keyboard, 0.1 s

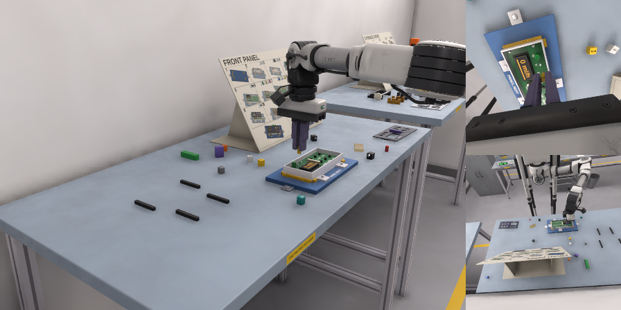R 167 337 1020, 0 100 1, -79 0 61, 9. Base. Camera 416, 0 34 94, 100 0 0

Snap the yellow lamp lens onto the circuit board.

> r1 s2 x9
